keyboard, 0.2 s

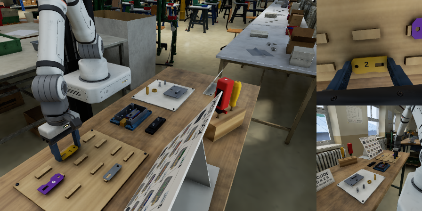R -282 471 486, 1 100 0, -49 0 -87, 64. Base. Camera 490, 1 52 86, 100 -2 0

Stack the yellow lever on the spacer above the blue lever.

> d4 r18 w5 x8
